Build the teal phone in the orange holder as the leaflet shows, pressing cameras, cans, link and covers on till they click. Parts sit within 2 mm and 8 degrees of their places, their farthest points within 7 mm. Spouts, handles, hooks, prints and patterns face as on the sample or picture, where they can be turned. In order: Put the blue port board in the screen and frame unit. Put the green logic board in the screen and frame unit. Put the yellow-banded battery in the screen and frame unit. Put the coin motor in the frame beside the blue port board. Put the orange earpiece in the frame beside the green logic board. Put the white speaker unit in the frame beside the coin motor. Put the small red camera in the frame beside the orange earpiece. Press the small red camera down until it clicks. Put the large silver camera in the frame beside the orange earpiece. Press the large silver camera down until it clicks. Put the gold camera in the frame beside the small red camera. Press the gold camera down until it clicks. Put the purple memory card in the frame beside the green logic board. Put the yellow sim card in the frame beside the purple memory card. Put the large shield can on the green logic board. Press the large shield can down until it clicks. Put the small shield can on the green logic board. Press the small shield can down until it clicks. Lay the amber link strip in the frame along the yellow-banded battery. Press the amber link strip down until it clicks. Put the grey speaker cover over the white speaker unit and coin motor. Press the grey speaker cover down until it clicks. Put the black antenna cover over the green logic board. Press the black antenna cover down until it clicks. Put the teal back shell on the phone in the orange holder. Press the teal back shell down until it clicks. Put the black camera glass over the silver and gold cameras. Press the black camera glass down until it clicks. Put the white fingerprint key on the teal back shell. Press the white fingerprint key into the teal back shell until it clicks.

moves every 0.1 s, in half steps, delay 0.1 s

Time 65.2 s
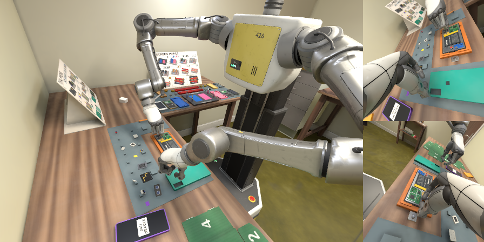C533 R485631412514599504540498408000t518540622i519563624m507547575r489544566e457522496 L504624345500600500587500450003t517463622i519435624m507453580r489456571e601546294

R505506503
R504506501
hold
hold
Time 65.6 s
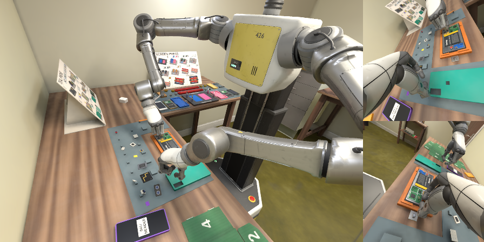C533 R485632412514599504541498409000t518540622i519563624m507547575r489544566e457523496 L504624345500600500587500450003t517463622i519435624m507453580r489456571e601546294

R502500501
hold
hold
Rt500503499i500498499m500500499r500501499
